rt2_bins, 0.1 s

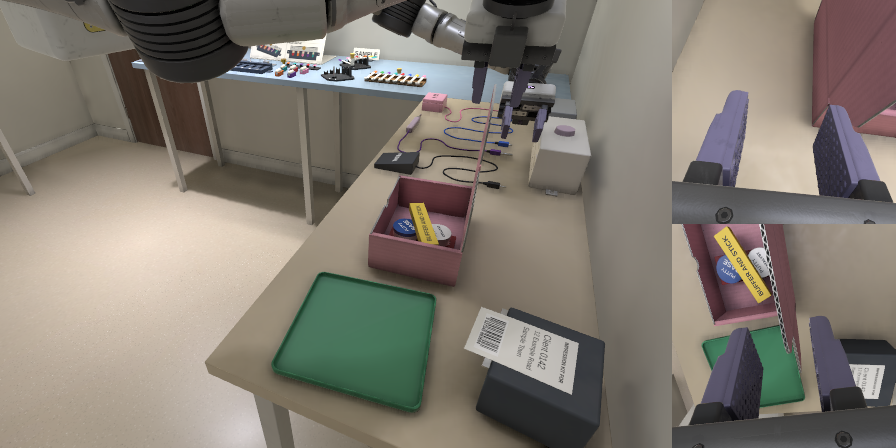R 571 174 315, -10 29 -95, 95 31 0, 35. L 549 438 171, 28 -85 -44, -95 -31 0, 46. Base. Camera 731 -339 464, -53 62 -58, 77 64 -2

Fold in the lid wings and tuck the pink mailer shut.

0 128 130 120 128 128 128 161 128 122 128 128 128 128 130 128 128 128
